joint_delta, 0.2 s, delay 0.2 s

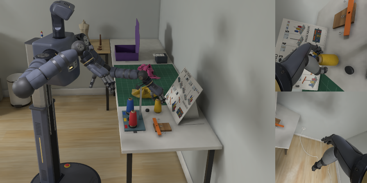R joints 88 78 -56 127 -98 91 -134, 440 -321 1249, 0 0 -100, 100 0 0, 96, tips 15 -12 123, 21 106 124, 4 106 125, -13 107 122, -28 104 102. L joints 19 34 -17 88 25 -58 -12, 598 360 871, 12 32 -94, -93 36 1, 56, tips 15 -11 124, 23 -82 126, 6 -83 126, -10 -41 65, -21 -39 59. Torso joints 793. Base. Camera 972 -1667 1903, -23 88 -42, 96 26 2

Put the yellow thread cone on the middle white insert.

L500500500501500500500488t500494500i500506500m500507500r500500500l500500500 B500500500
